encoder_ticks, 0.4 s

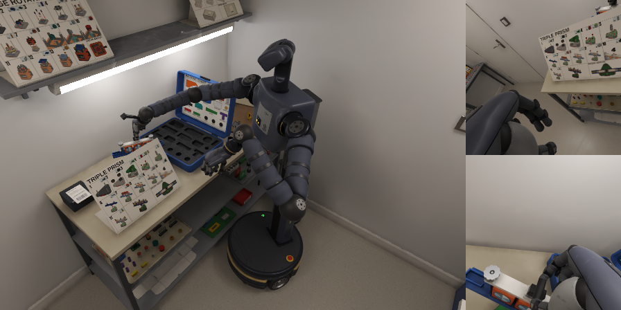R joints 70 37 -68 67 32 -95 116, 685 -393 230, 26 1 -97, 4 -100 0, 13, tips 15 27 124, 16 67 125, 6 45 62, -10 43 56, -22 42 51. L joints 58 53 -31 133 69 -100 41, 437 202 388, -1 0 -100, -94 34 1, 21, tips 15 -29 125, 24 -65 125, 7 -65 125, -10 -41 66, -21 -39 60. Torso joints 844. Base. Camera 726 1015 1192, -31 -70 -64, -92 39 2
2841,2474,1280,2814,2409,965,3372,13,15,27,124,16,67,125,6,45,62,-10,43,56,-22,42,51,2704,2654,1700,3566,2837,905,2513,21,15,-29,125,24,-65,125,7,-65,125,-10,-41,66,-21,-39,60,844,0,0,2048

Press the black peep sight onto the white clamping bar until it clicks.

2845,2461,1282,2783,2422,958,3353,0,16,39,121,17,54,122,6,44,62,-10,43,56,-22,42,51,2704,2654,1700,3565,2837,905,2513,22,15,-28,125,24,-66,126,7,-65,125,-10,-41,66,-22,-39,59,844,0,0,2048
